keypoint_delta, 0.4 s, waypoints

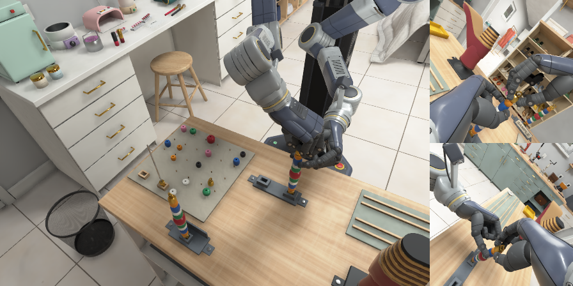R 146 458 418, 0 100 0, 91 0 -41, 10, tips 15 35 124, 24 59 125, 7 60 125, -10 40 62, -21 39 56. L 151 496 421, -93 18 -32, -32 0 95, 5, tips 15 -34 124, 16 -63 125, 7 -45 63, -10 -43 56, -22 -41 51. Base. Camera 652, -7 71 70, 100 9 0

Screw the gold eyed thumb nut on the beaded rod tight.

R502500500518499507480499495t502513496i498494498m499493497r500500497l500500497 L500500500502501495498501505t500486496i502514496m500500500r500501500l501501500 B500500500
